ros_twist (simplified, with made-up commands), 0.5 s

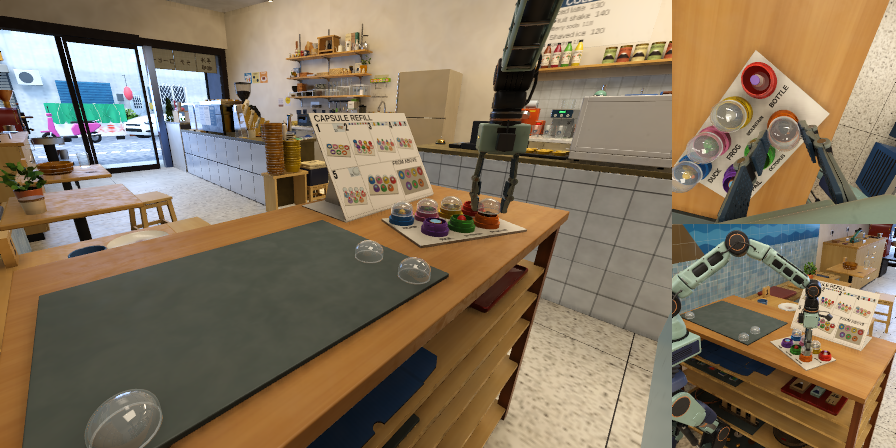R 411 -451 65, 0 -1 -100, -85 -53 1, 51. Base. Camera 135 304 272, 69 -63 -35, -67 -74 1

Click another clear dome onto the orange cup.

twist: {linear: {x: 0.000, y: 0.001, z: -0.022}, angular: {x: 0.00, y: 0.00, z: 0.00}}
gripper: {position: 0.061}
cmd_vel: {linear: {x: 0.000, y: 0.000}, angular: {z: 0.000}}
